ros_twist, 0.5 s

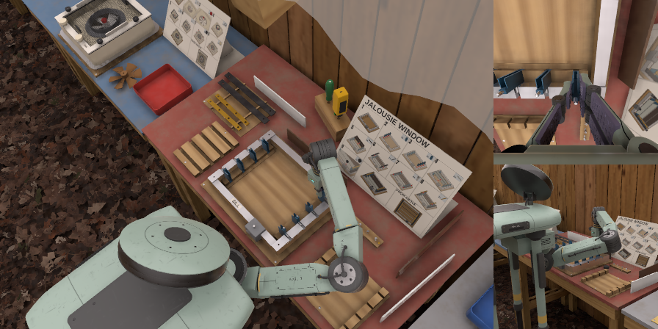R 661 52 98, 0 0 -100, 100 0 0, 11. Base. Camera 117 -482 1520, 25 47 -85, 77 -63 -12

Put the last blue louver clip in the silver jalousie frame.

twist: {linear: {x: 0.000, y: -0.003, z: -0.011}, angular: {x: 0.00, y: 0.00, z: 0.00}}
gripper: {position: 0.000}
cmd_vel: {linear: {x: 0.000, y: 0.000}, angular: {z: 0.000}}
